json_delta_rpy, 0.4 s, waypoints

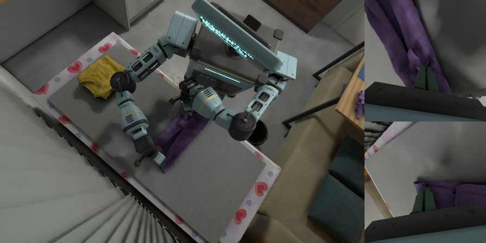R 578 -111 39, 19 53 -83, -27 -78 -56, 3. L 280 -91 66, 30 18 -94, -82 -46 -35, 3. Base. Camera 676 -140 1086, -32 5 -95, -32 93 16

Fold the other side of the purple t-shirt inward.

{"right": {"position": {"x": 0.1, "y": 0.0, "z": 0.0}, "rotation": {"roll": 0.1, "pitch": 0.0, "yaw": 0.0}, "grip": 0.00}, "left": {"position": {"x": -0.3, "y": -1.3, "z": 0.1}, "rotation": {"roll": -0.4, "pitch": 0.0, "yaw": -4.6}, "grip": 0.00}, "base": {"forward": 0.1, "left": 0.1, "turn_left": 0.0}}
